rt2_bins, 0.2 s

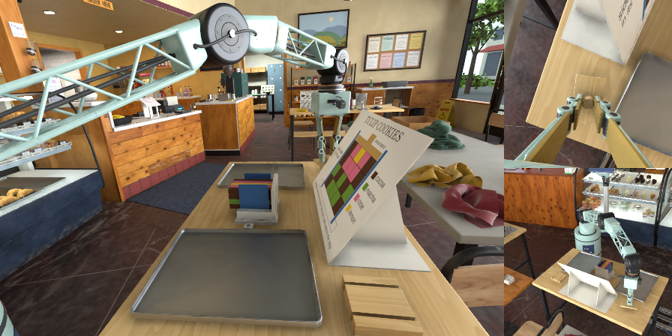R 1076 271 75, 0 0 -100, -94 34 0, 26. Base. Camera 422 -456 367, 38 86 -33, 90 -42 -5

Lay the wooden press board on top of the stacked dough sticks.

0 113 130 133 128 128 148 234 128 128 128
